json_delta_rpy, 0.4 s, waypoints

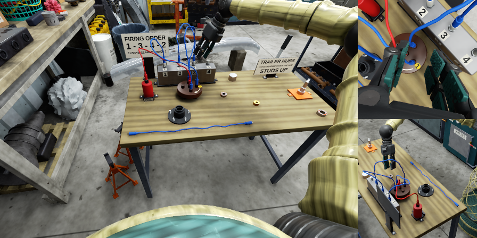R 898 -380 239, 22 34 -92, 36 -90 -25, 38. Base. Camera 127 -24 619, 66 -20 -72, -29 -96 0

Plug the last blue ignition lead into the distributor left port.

{"arm": {"position": {"x": -68.8, "y": 45.5, "z": 24.9}, "rotation": {"roll": 3.6, "pitch": 14.6, "yaw": -15.9}, "grip": 0.38}}
